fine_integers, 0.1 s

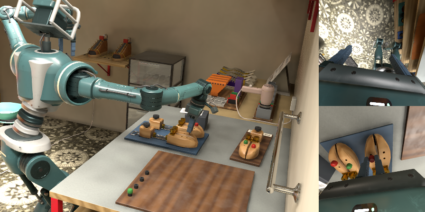R 475 -481 89, -8 16 -98, -90 -44 0, 17. L 301 288 316, 0 0 -100, 0 -100 0, 110. Base. Camera -756 -1481 728, 68 66 -32, 72 -69 7
47500,-48096,8930,-25798,16116,2278,1697,30083,28848,31625,-31415,0,-7,11000,0,0,0

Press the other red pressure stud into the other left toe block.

47646,-48059,8632,-25798,16114,2284,809,30082,28848,31620,-31416,-1,-5,11000,-3,-2,0
